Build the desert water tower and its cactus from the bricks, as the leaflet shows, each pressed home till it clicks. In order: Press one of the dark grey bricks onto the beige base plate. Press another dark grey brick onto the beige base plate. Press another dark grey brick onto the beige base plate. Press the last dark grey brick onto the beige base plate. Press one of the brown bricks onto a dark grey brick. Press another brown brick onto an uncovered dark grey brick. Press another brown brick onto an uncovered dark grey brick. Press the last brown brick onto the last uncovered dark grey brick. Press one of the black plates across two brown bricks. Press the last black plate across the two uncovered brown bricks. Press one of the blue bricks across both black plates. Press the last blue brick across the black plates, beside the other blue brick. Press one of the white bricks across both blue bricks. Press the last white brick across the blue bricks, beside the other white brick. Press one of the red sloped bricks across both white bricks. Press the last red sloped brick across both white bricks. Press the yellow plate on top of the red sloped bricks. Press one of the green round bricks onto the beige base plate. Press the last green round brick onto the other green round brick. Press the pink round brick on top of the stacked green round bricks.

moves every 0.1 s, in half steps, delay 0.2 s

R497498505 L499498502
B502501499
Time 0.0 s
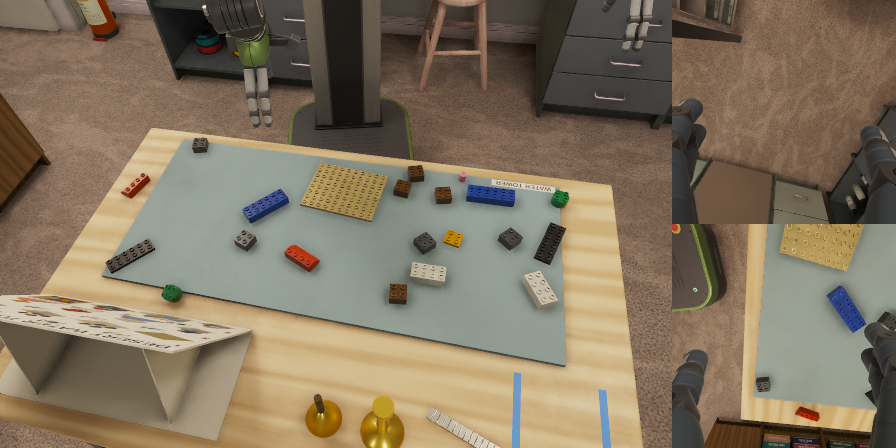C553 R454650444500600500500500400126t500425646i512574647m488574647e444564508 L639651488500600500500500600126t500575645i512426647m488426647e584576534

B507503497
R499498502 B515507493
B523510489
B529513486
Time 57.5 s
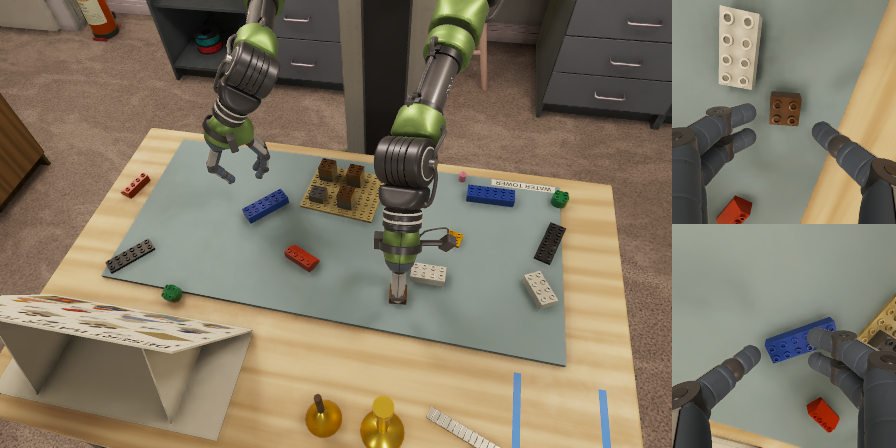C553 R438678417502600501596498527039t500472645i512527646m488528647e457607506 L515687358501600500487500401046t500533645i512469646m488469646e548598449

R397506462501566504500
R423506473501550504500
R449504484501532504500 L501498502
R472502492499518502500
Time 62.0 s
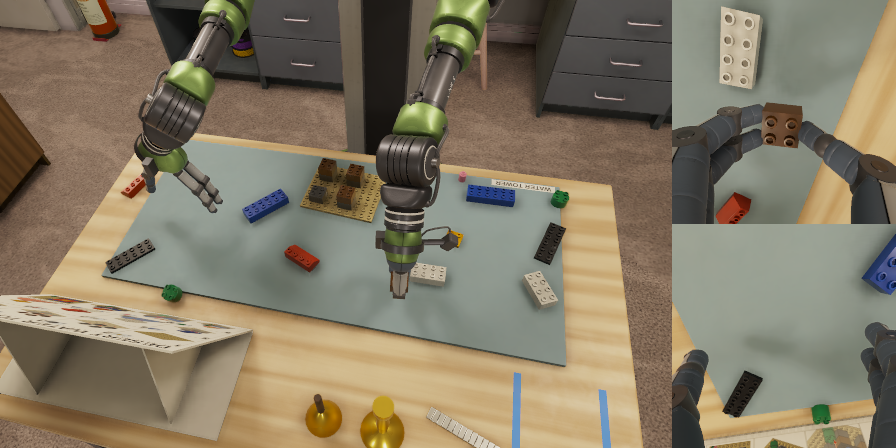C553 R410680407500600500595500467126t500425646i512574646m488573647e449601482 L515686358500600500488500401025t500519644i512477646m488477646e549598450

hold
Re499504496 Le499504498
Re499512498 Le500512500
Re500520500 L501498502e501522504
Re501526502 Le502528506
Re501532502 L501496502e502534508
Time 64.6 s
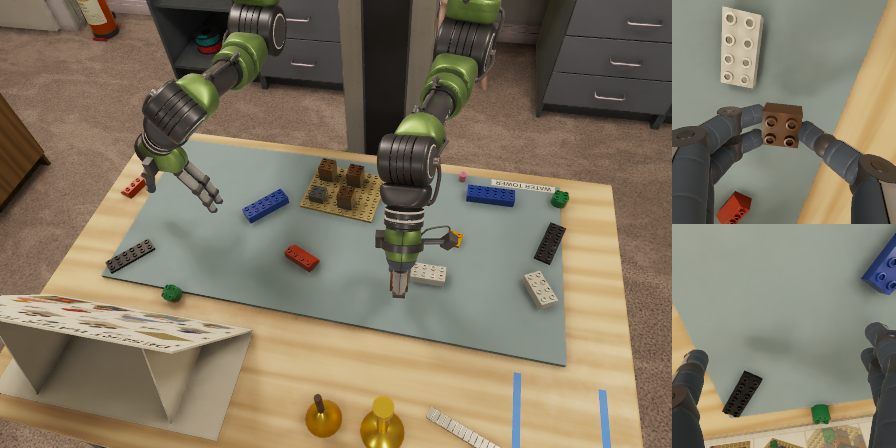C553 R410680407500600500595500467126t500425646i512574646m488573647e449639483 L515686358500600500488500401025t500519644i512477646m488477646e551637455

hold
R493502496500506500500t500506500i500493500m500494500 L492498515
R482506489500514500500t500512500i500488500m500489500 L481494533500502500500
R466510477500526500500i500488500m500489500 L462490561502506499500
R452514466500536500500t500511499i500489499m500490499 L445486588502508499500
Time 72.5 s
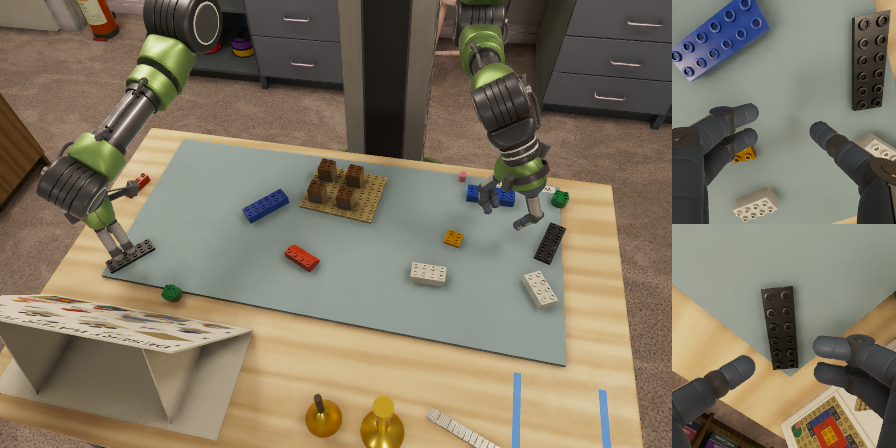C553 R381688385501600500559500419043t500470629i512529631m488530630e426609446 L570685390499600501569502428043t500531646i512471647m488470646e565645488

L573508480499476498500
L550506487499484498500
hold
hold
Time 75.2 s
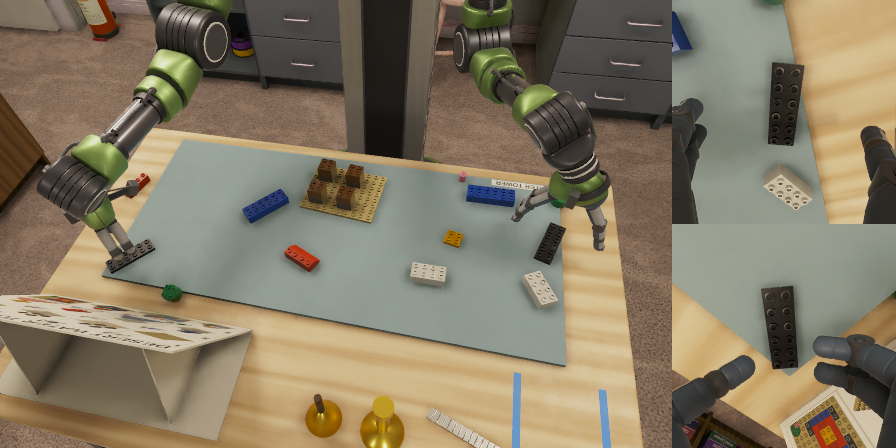C553 R381687384501600500559500420043t500470629i512529631m488530630e427620448 L591688384500600500584500446126t500575645i512426647m488426647e566652477

hold
hold
R501512504 Lt500497500i500502500m500502500
R501530504499502502500 Lt500489500i500511500m500511500
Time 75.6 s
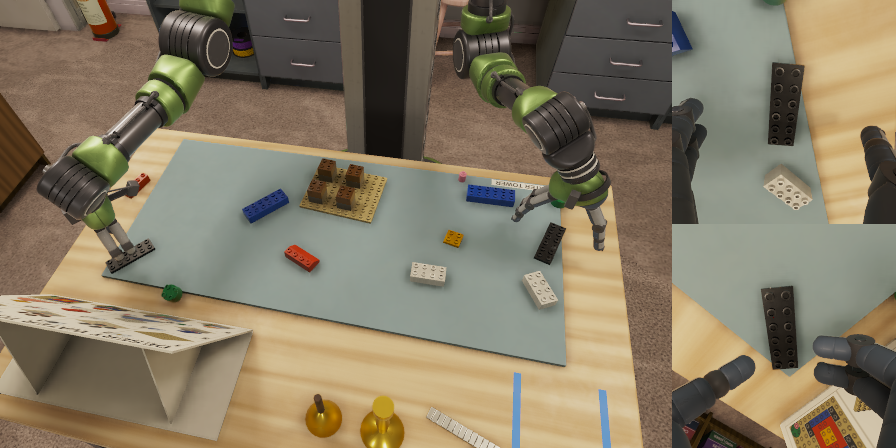C553 R381688385501600500559500420043t500470629i512529631m488530630e427623449 L591688384500600500584500446126t500575645i512426647m488426647e566655476

R501550504 L499502502t500488500i500512500m500512500
R501564504 Lt500489500i500510500m500511500
R501556504 L499504502t500489499i500510499m500511499
R501540504t500504500i500496500m500496500 Lt500489500i500510500m500511500
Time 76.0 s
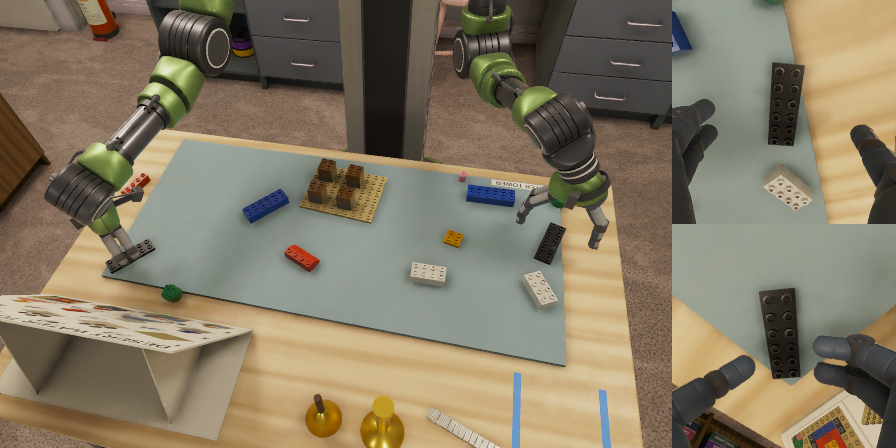C553 R381695385500600500559500419043t500470629i512529631m488530630e427622448 L590688384500600500584500446108t500563646i512438647m488438647e566655477

R501522504t500505500i500495500m500495500 L501502502t500489500i500511500m500511500
Ri500495500m500495500 L501502502t500488500i500511500m500512499
R501502502t500505500i500495500m500495500 L501502502498498501500t500488496i500511497m500512495
Rt500505500i500495500m500495500 L501502502t500488491i500511493m500512490
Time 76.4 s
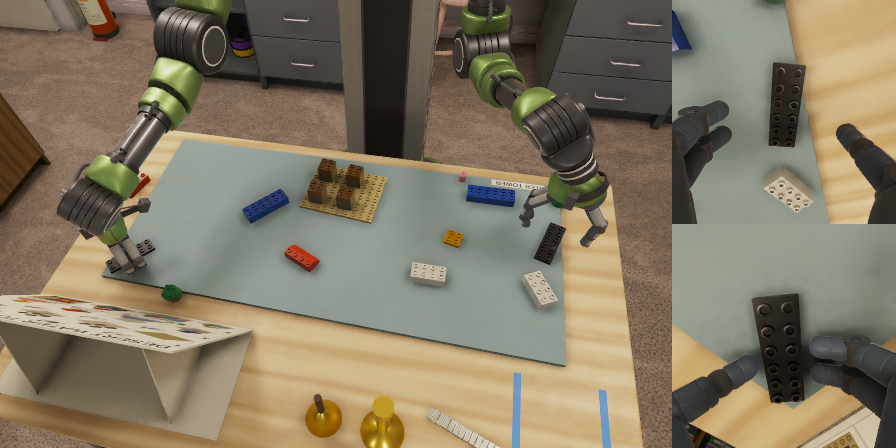C553 R381700385500600500559500419035t500474629i512525631m488526630e427620446 L590689384500600500584500446083t500550646i512450647m488451647e566655477

R501498502t500505500i500495500m500495500 L501502502t500487485i500512487m500513485
Rt500505500i500495500m500495500 L501502502500500500500t500488487i500512486m500511488
Rt500505500i500495500m500495500 Lt500498499i500501499m500499500
Rt500502500i500499500m500495500 L500502500t500497499i500502499m500501499
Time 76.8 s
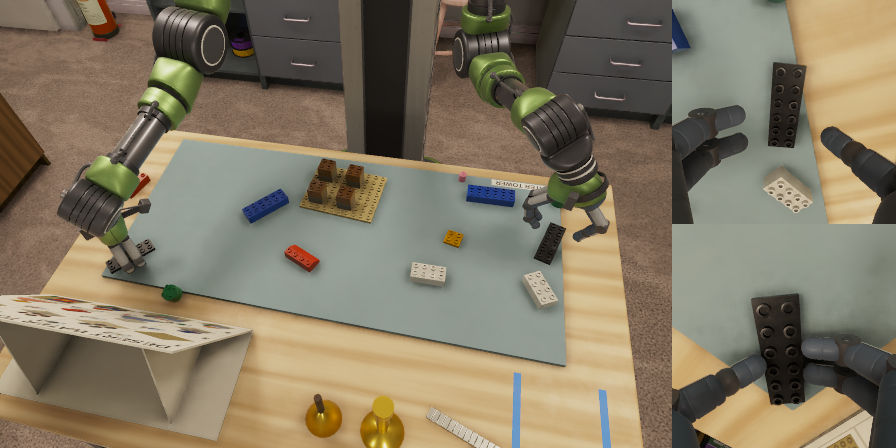C553 R381700385500600500559500419024t500479629i512520631m488520630e426620446 L590689384500600500585500447050t500534633i512466635m488468633e566655477

Rt500501499i500498499m500499499 L500502500t500500499i500500499m500498500
Rt500503498i500497498m500497498 Lt500497497i500503497m500503497
R499494504 Lt500496497i500504497m500504498
R499484504t500505498i500495498m500495498 L499500502t500494497i500505498m500505498
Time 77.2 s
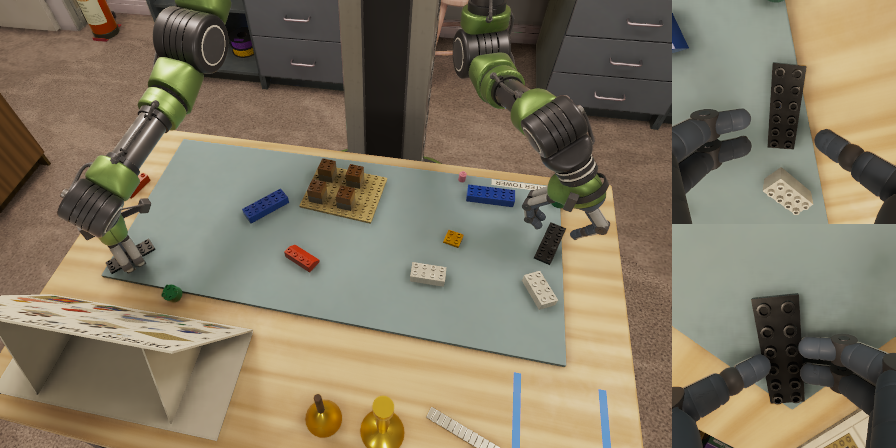C553 R381700385500600500559500419021t500481629i512519631m488519631e426620446 L590690384500600500584500446048t500532632i512467634m488468633e566655477

R501470504 Lt500500499i500501498m500502499
R503458503500498500500t500506497i500494498m500495498 Li500501498
R514452504500492500500t500507497m500495498
R528450510500482500500 Lt500501500
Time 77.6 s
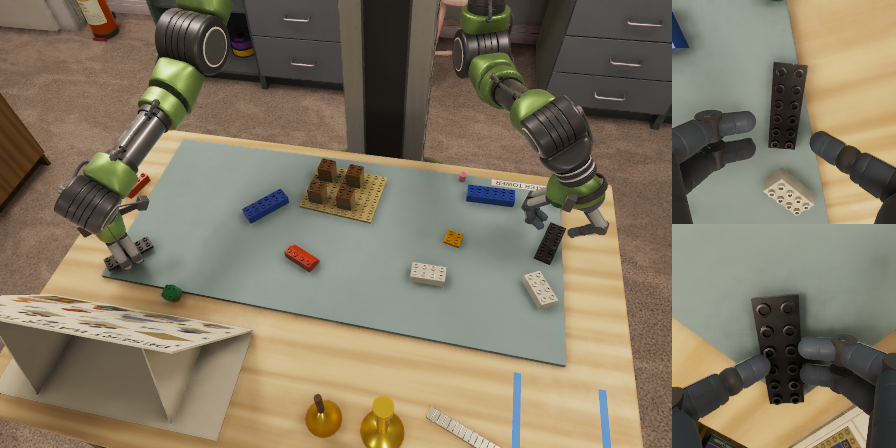C553 R381698385500600500559500419021t500481629i512519631m488519630e427621447 L590690384500600500584500446041t500529629i512471632m488471631e566655477

R563454521500462500500
R593460531500444500500
R618468540500430500500
R630474544500422500500
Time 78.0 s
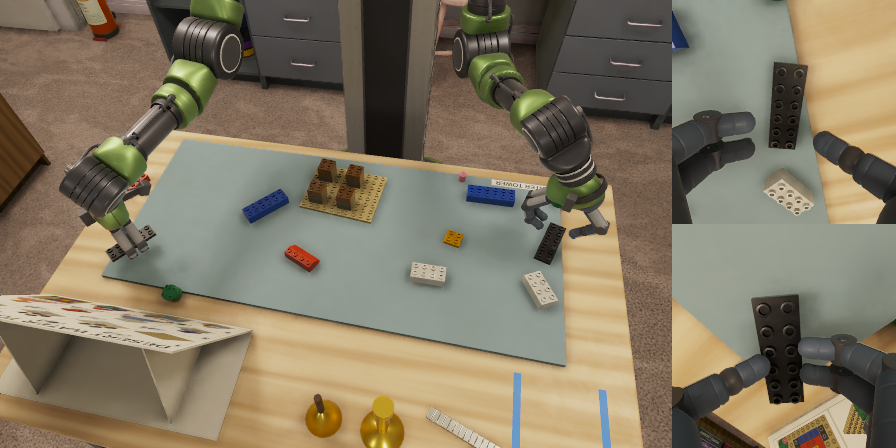C553 R387690386500600499569500428021t500481629i512519631m488519631e431628452 L590690384500600500584500446043t500531630i512471631m488471631e566655477

R635478545500418500500
R635482545502418499500
R635486545502418499500
R635488545502418499500
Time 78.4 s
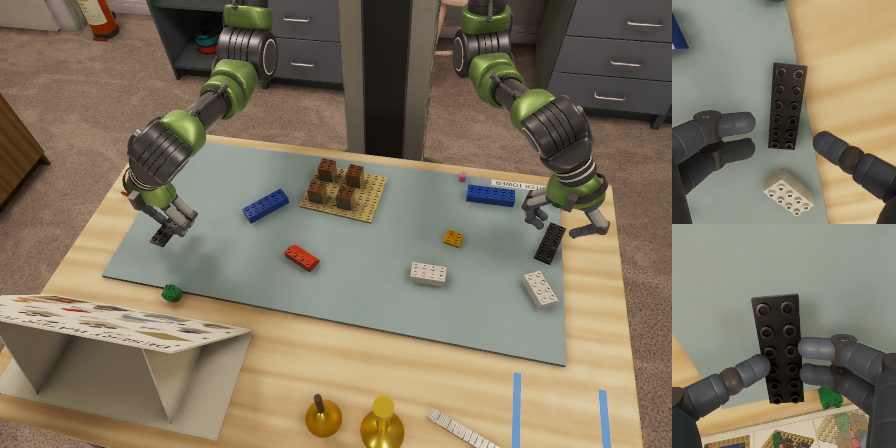C553 R411685394500600499595500470021t500481629i512519631m488519631e448645472 L590690384500600500584500446043t500531630i512471631m488471631e566655477

R634488543500418500500
R630490543500420500500 L501498502
R616492538499428498500
R600494533499438498500
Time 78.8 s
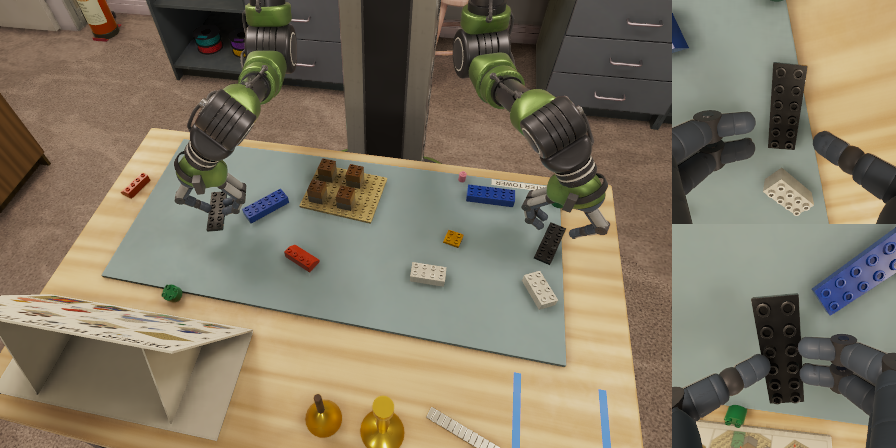C553 R431683400499600500599501511021t500481629i512519631m488519631e454650483 L590690384500600500584500446043t500531630i512471631m488471631e566655477

R573496526499454498500
R549498519499470498500
R526498511499484498500
hold
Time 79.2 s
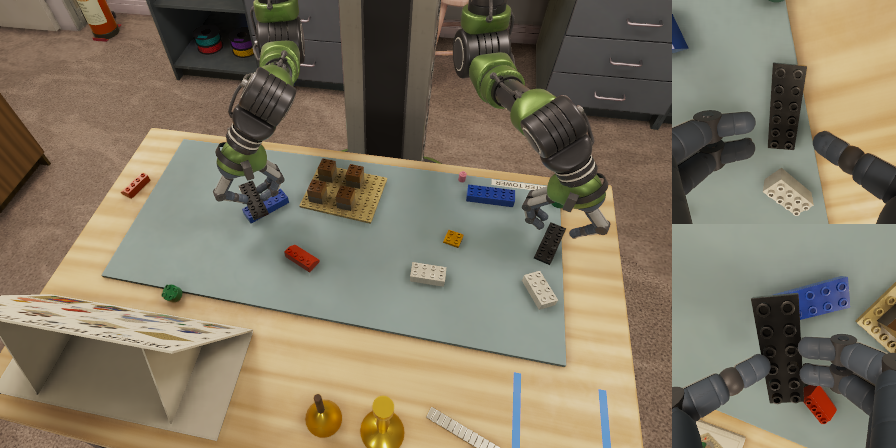C553 R447683405500600500590500544021t500481629i512519631m488519631e458653494 L590690384500600500584500446043t500531630i512471631m488471631e566655477

hold
hold
hold
R498498501500500500500
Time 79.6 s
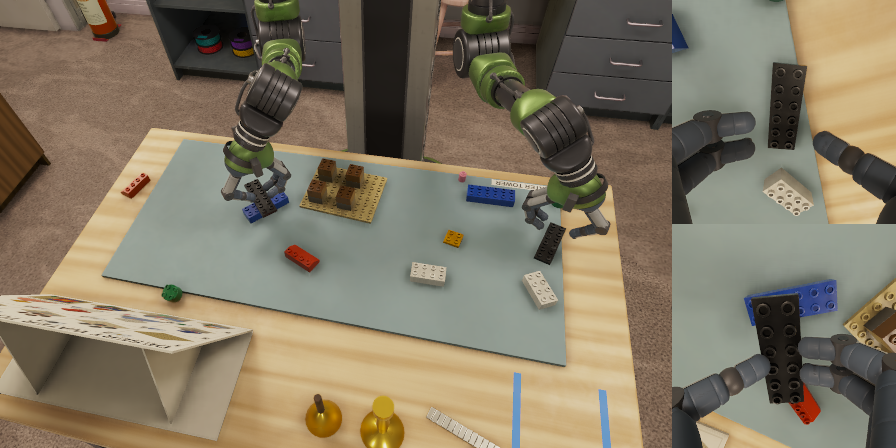C553 R450683406500600500587500548021t500481629i512519631m488519631e459654496 L590690384500600500584500446043t500531630i512471631m488471631e566655477

hold
R500500500
R501500502e501492502 L501500502e501492502
Re499486504 Le499486502
Re500480506 Le499478504
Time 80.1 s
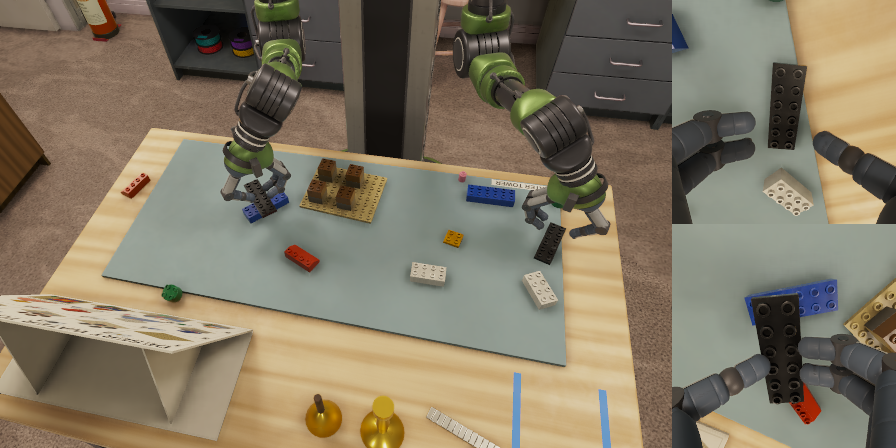C553 R450683405500600500587500548021t500481629i512519631m488519631e459654496 L590690384500600500584500446043t500531630i512471631m488471631e566655477

Re500474506 Le499474504
Re500468508 L499500502e500468506
R499502502e498464509 Le500462506
Re498458509 Le500458506
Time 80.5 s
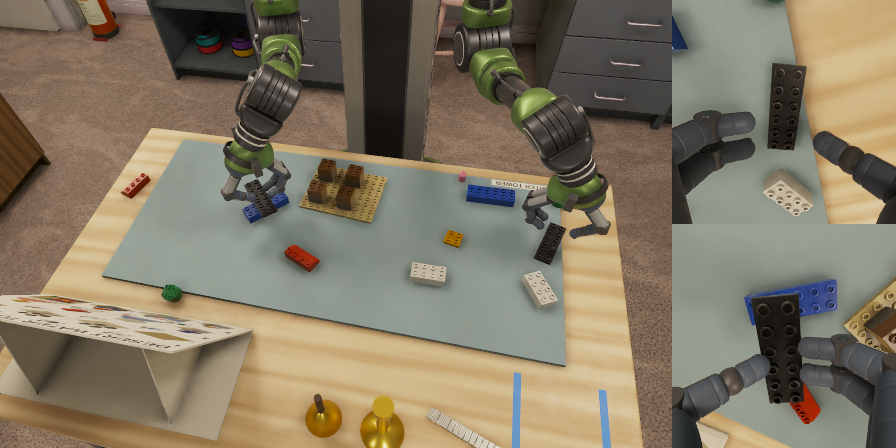C553 R450683405500600500587500548021t500481629i512519631m488519631e459651497 L590690384500600500584500446043t500531630i512471631m488471631e565652478

Re498454509 Le500454506
Re498450509 Le499450504
Re500448508 Le499448504
Re500448506 Le499446502
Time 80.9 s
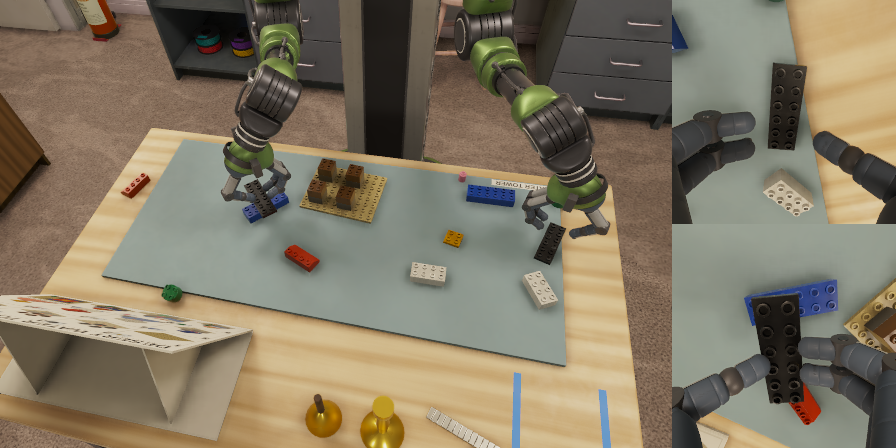C553 R450683406500600500587500548021t500481629i512519631m488519631e458642499 L590690384500600500584500446043t500531630i512471631m488471631e565643479

Re499448504 Le501446502
Re499448504 Le500446500
Re501446502 Le500446500
R501498502e501446502 Le499446498
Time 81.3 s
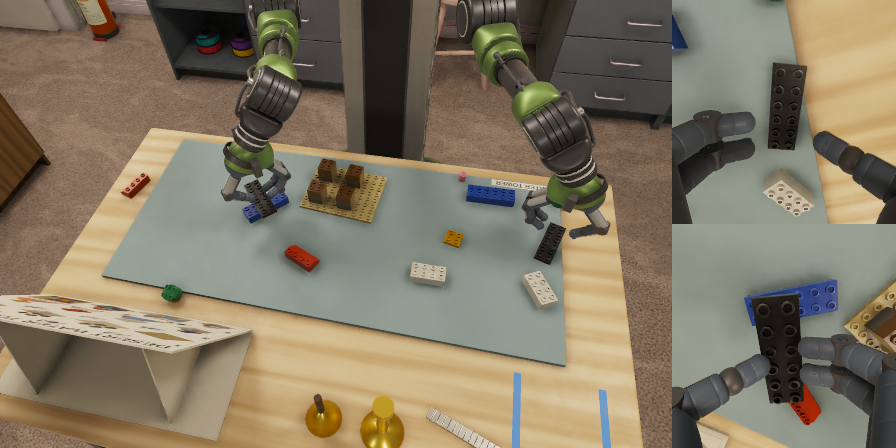C553 R450683406500600500588500548021t500481629i512519631m488519631e458633500 L590690384500600500584500446043t500531630i512471631m488471631e565634479

Re500446500 Le501446496
Rt500508496i500494497m500496499e499446498 Le500446494
Re501446498 Le500446494
Re501452496 Le500452494
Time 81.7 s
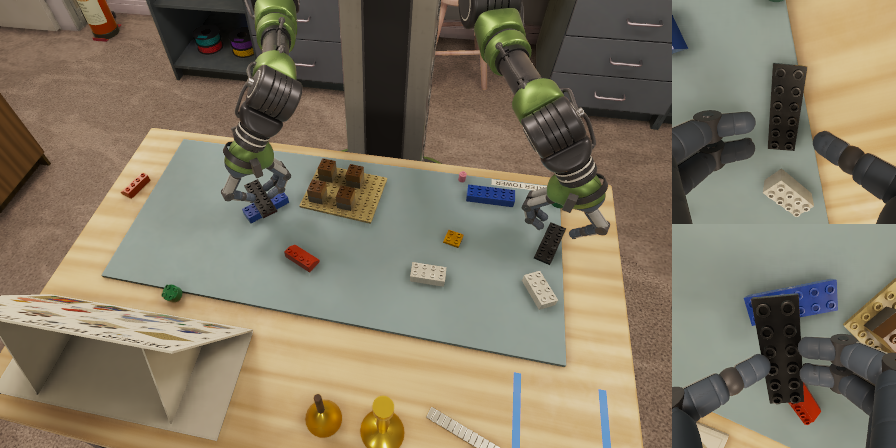C553 R450683406500600500588500548021t500481629i512519631m488519631e458627500 L590690384500600500584500446043t500531630i512471631m488471631e565627479

Re501458496 Le500458494
Re501466496 L500496500e500466494
R499496502e501474496 Le500474494
Re501480496
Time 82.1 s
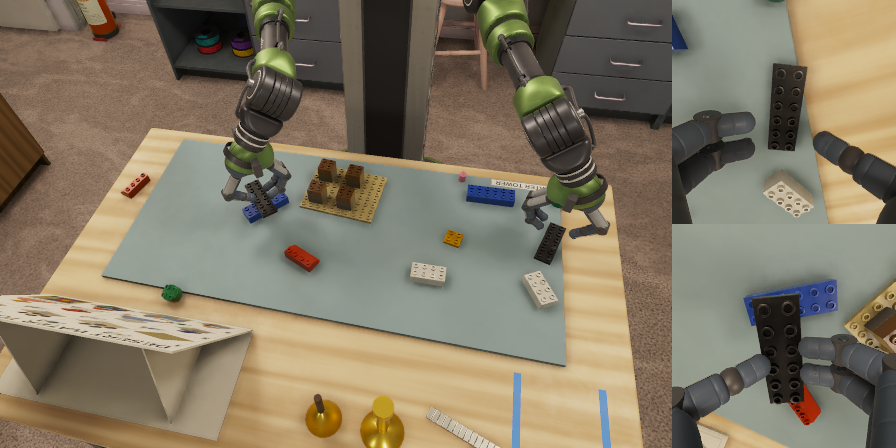C553 R450683406500600500588500548021t500481629i512519631m488519631e458618500 L590690384500600500584500446043t500531630i512471631m488471631e565619478

hold
hold
hold
R502498501500498500500 L499500502
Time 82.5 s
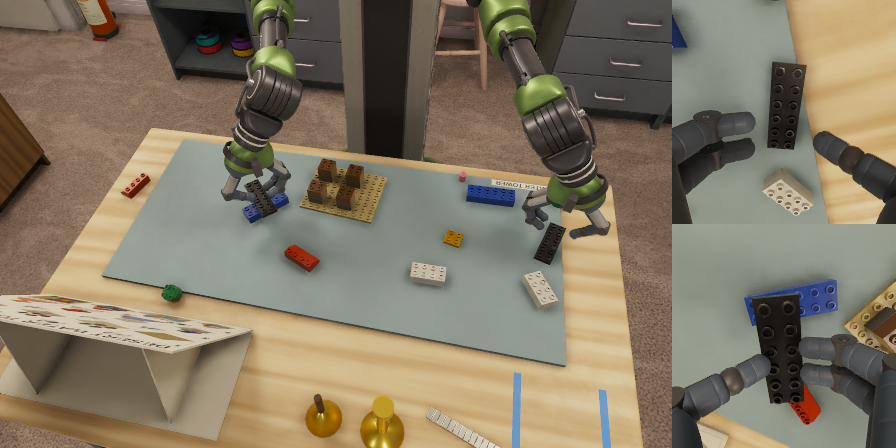C553 R450683406500600500588500548021t500481629i512519631m488519631e458615500 L590690384500600500584500446043t500531630i512471631m488471631e566615477

R516496506500490500500 L499510504
R537492512500478500500 L499524504
R570490525498456501500 L499540504
R600490535498438501500 L499550502
R621492541499424502500 L499546502
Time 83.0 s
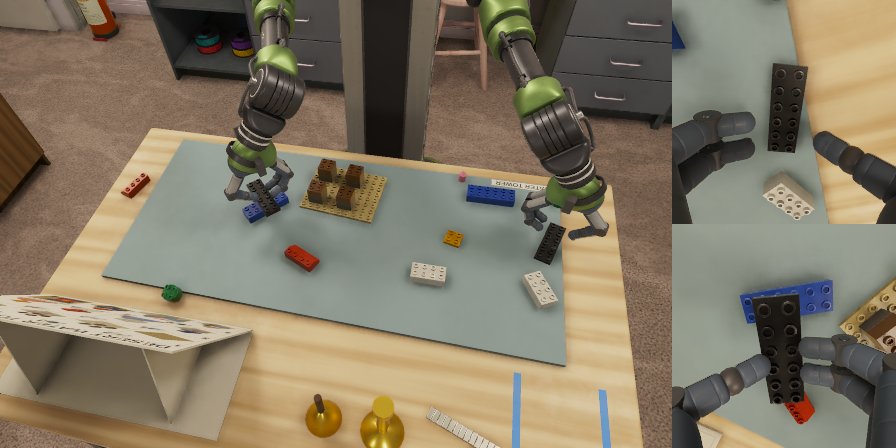C553 R452682406500600500585500553021t500481629i512519631m488519631e459615501 L590692384500600500584500446043t500531630i512471631m488471631e566615477

R630498543500420500500 L501532502t500496500i500504500m500505500
R618508540500426500500 L501518502t500495500i500505500
R600518533499438498500 Lt500495500i500505500m500505500
R566526524499458498500 Lt500495500i500505500m500505500
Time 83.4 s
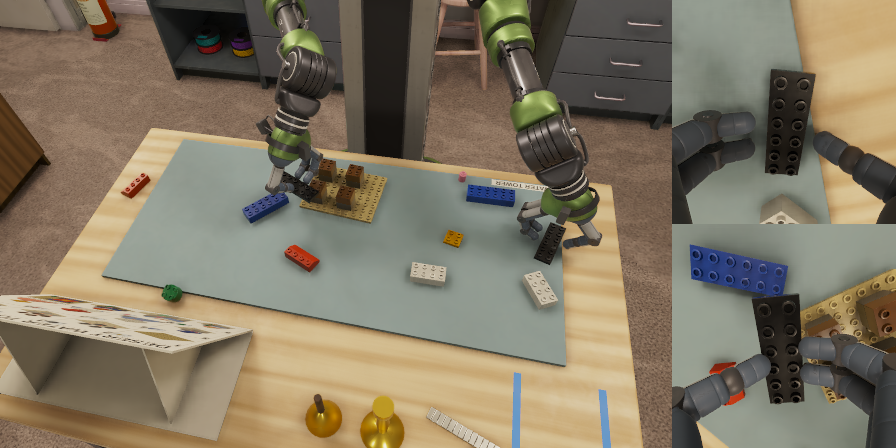C553 R470681412499600499558501581021t500481629i512519631m488519631e458615509 L590699384500600500584500446042t500530630i512471631m488471631e566615475

R536526514 Lt500495500i500505500m500505500
R514520506499490498500 Lt500495500i500505500m500505500
Lt500495500i500505500m500505500
R501502502 Lt500495500i500505500m500505500
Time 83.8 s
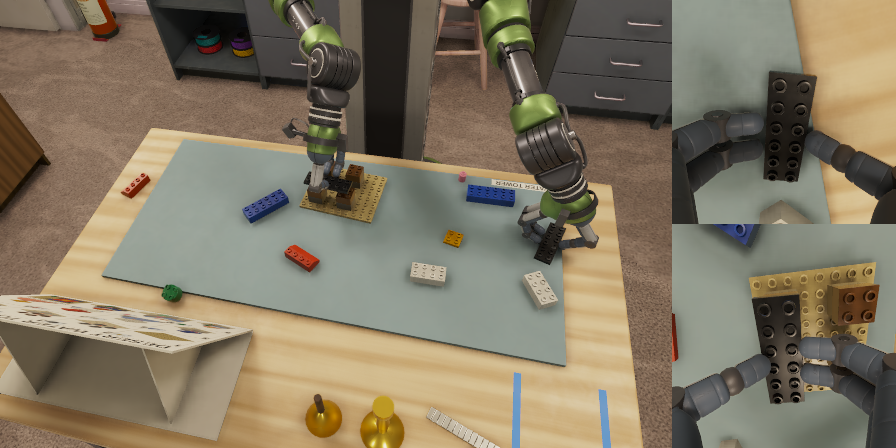C553 R484685416499600499533501594021t500481629i512519631m488519631e458615512 L590701384500600500584500446029t500524630i512478631m488478631e566615474

Lt500499500i500501500m500501500
Lt500498498i500502498m500502498
Lt500498498i500502498m500503498
L500494500t500496498i500504498m500504498
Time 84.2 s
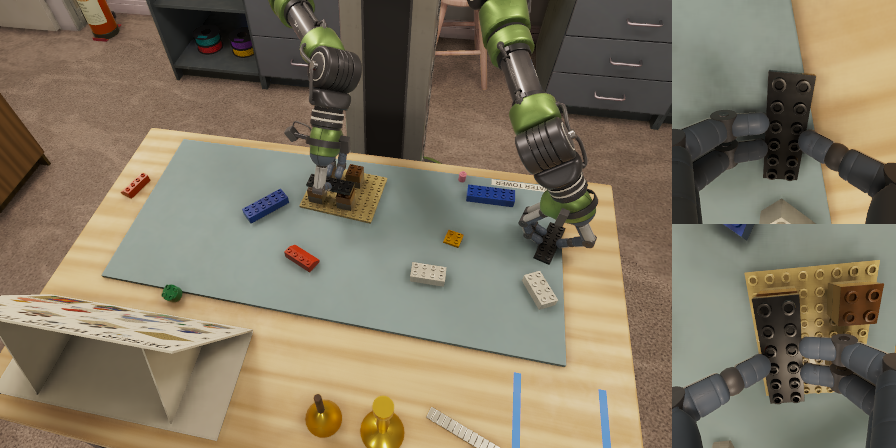C553 R484686416500600499532501595021t500481629i512519631m488519631e458615512 L590700384500600500584500446022t500520630i512481631m488481632e566615474

L500484500t500496499m500505499
L501470502t500495498
Rt500506497m500494497 L499460502m500505498
L499452502t500493497i500505499
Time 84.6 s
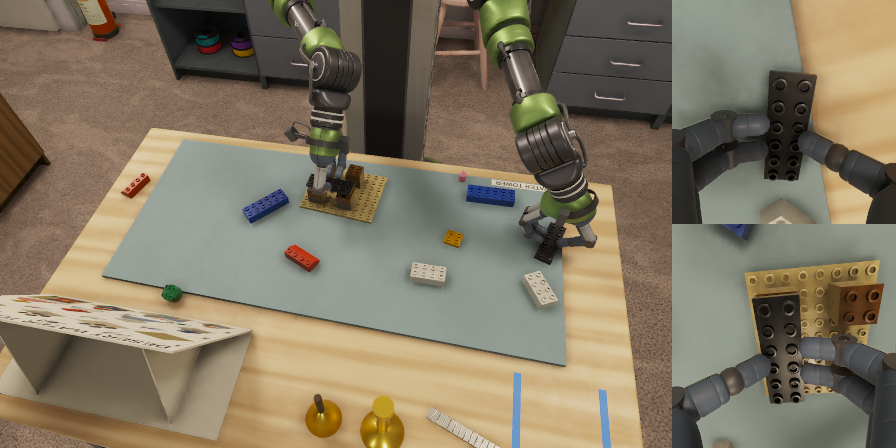C553 R484686416500600499532501595020t500482629i512519631m488519631e458615512 L590700384500600500584500446021t500519629i512481630m488481631e566615475

Rt500505498i500494498m500495498 L499452502
Rm500495498 L499466502
hold
L501492502
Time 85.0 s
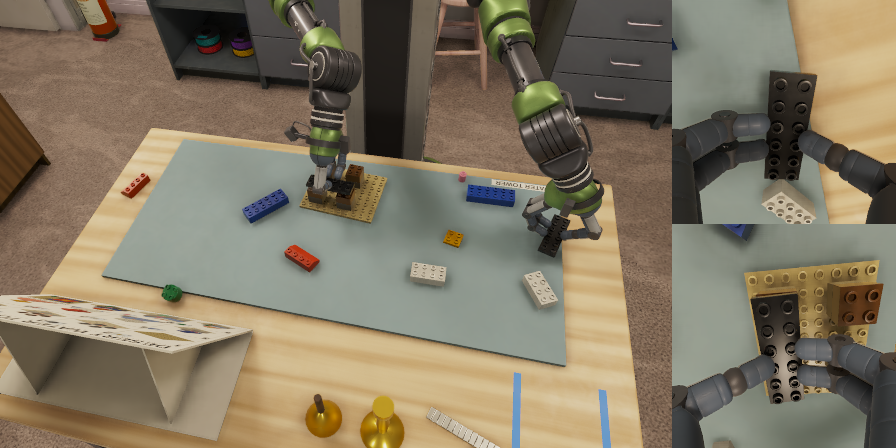C553 R484686416500600499532501595015t500484628i512516630m488516630e458615512 L590693384500600500584500446021t500519629i512481631m488481631e566615477

Rt500505498
hold
hold
hold
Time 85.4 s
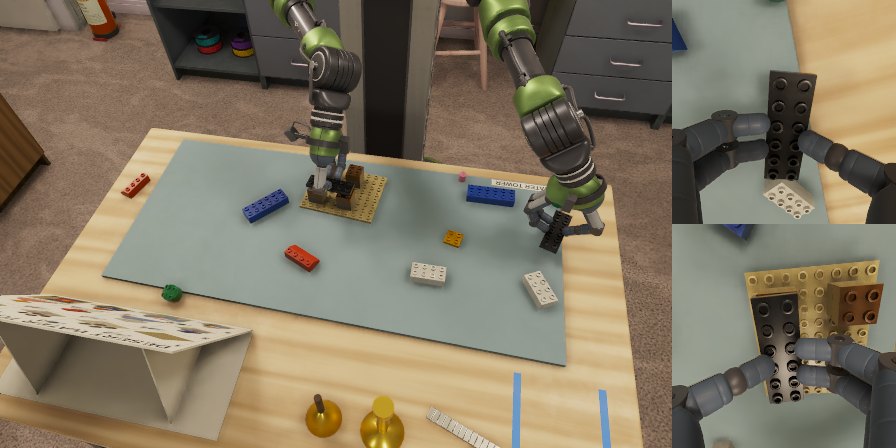C553 R484686416500600499532501595015t500484628i512516630m488516630e458615512 L590691384500600500584500446021t500519629i512481631m488481631e565615478

hold
R497500503
hold
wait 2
R500502500507502502500
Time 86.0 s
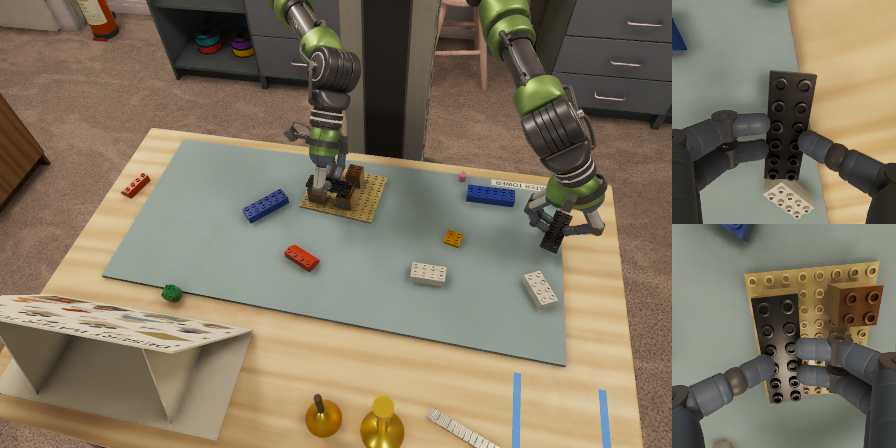C553 R484686416500600499532501595015t500485628i512516630m488516630e458615512 L590691384500600500584500446021t500519629i512481631m488481631e565615478

R502504499513504502500
R501506498513504500500
R502508499
R499508504
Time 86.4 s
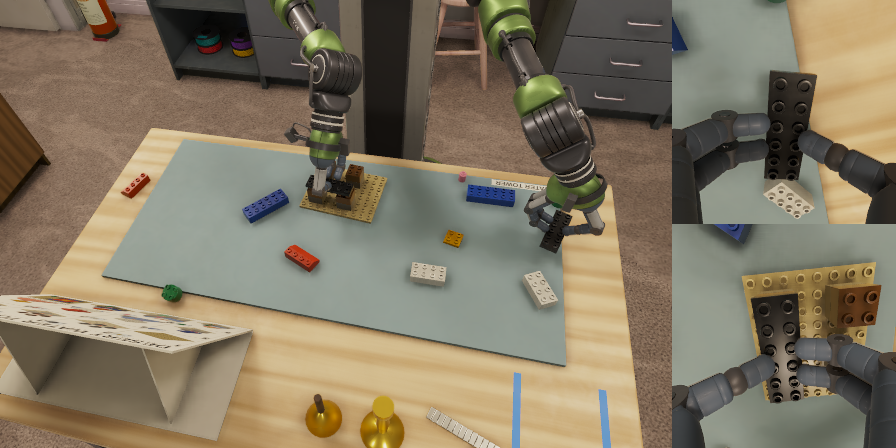C553 R484687416499600503533497594015t500485628i512516630m488516630e458615511 L590691385500600500584500446021t500519629i512481631m488481631e566615478

hold
R501502504 L499498502
R503502503
R502502501
R501502498
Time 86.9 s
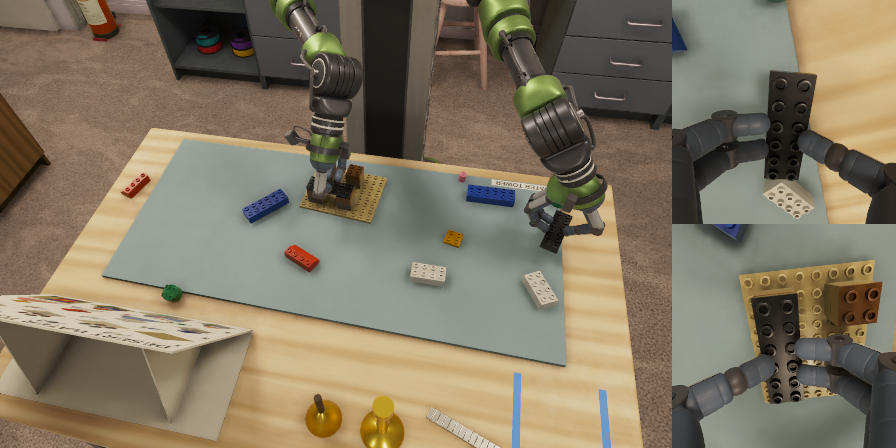C553 R484688416499600505533495594015t500485628i512516630m488516630e459615509 L590691384500600500584500446021t500519629i512481631m488481631e566615478

R498502499
R496502501
R497506503
R497510505
R499516504
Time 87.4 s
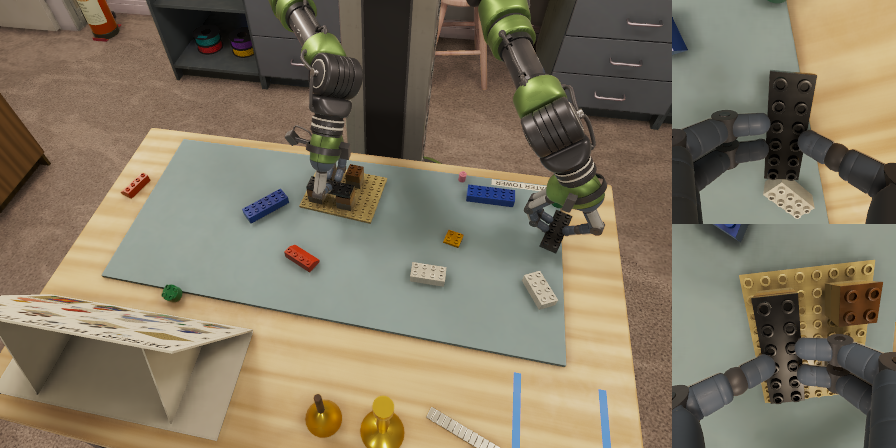C553 R484688416500600505533495594015t500485628i512516630m488517630e459615508 L590691385500600500584500446021t500519629i512481631m488481631e565615477

R499518502
R501518504
hold
hold
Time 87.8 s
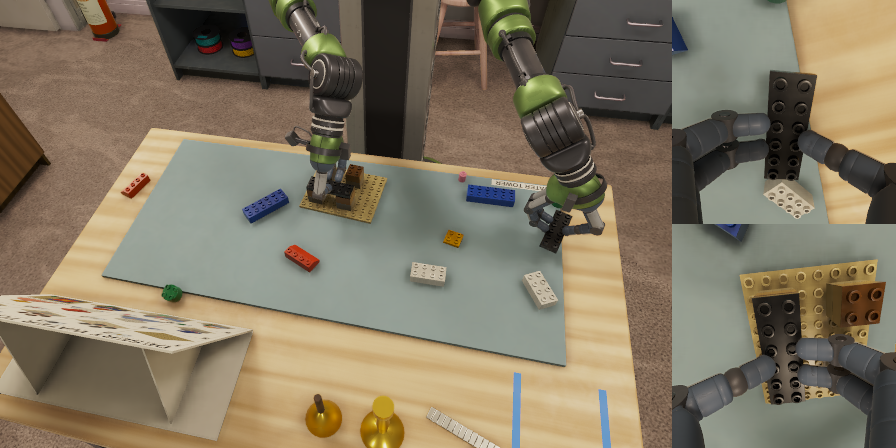C553 R484688416500600505533496594015t500485627i512517629m488517630e459615508 L590691385500600500584500446021t500519629i512481631m488481631e565615477

R499516504
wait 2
R499508504t500502500i500497500m500497500
R499502504t500500501i500499500m500499500
R499498504t500498500i500501500m500502500 Lt500492496i500505498m500506497
R499494504t500497500i500503500m500503500
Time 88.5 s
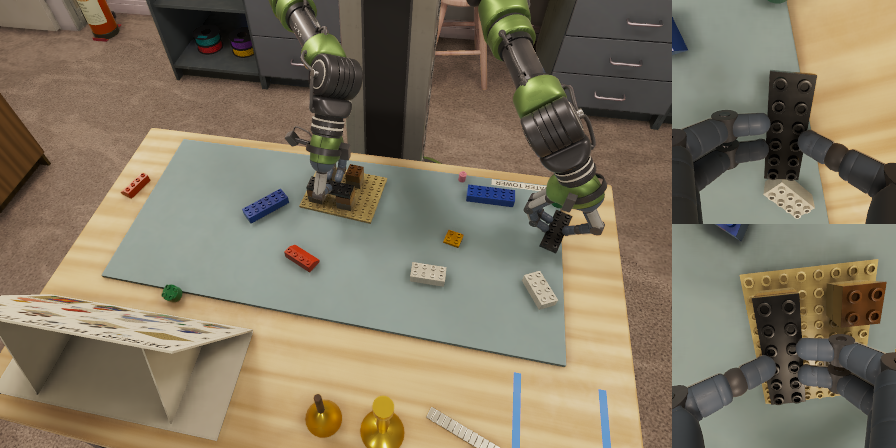C553 R484688416500600505533496594015t500485627i512517629m488517630e459615508 L590691385500600500584500446021t500519629i512481631m488481631e565615477

R501488504t500495500i500505500m500505500
R501480502t500497503i500497501m500496501
R500482500498500501500t500497503i500496501m500496501
R498490499496500501500t500498502i500496501
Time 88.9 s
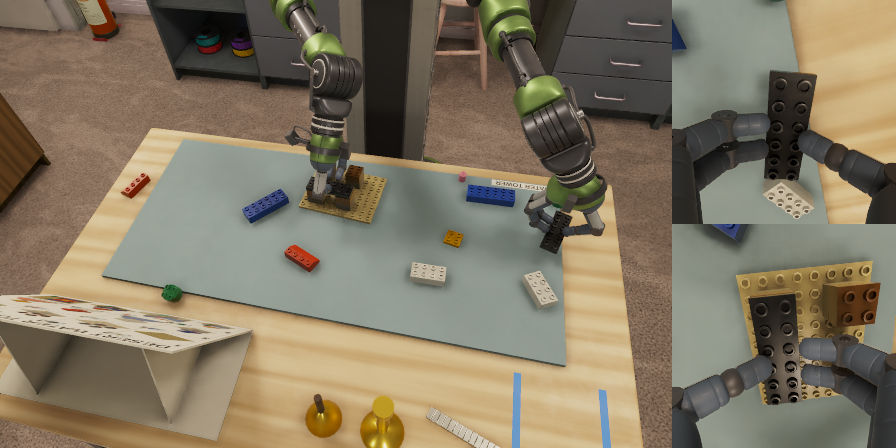C553 R484687416500600505533495594021t500482627i512520629m488520630e459615509 L590691384500600500584500446021t500519629i512481631m488481631e566615477

R498498499494500500500i500495500m500495500
R498500501494500500500t500502499i500499499m500499499
R499500502494500500500t500510495i500494497m500494497
R499500502494500500500t500518490i500490494m500489494
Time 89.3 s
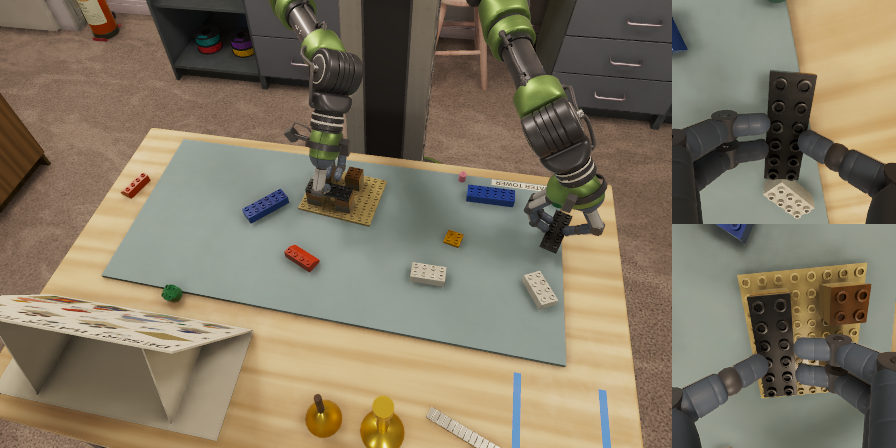C553 R484686415499600503533497594018t500479630i512515630m488515631e459615509 L590691384500600500584500446021t500519629i512481631m488481631e566615478

R499504502t500504501i500498501m500498501
R499508502t500498503i500501502m500500502
R501516502t500502501i500497500m500497500
R501522502t500498503i500502502m500503502
